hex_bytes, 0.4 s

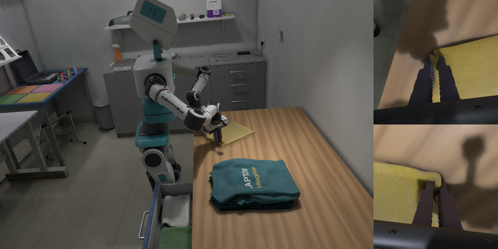R 112 878 1494, 8 98 20, -86 17 -48, 9. L 35 878 1627, 22 97 -3, 85 -18 50, 11. Base. Camera 1697, -4 44 90, 100 9 0

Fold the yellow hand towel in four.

8097D18198287F77FAF718068278107DC7FF811F3F800800800
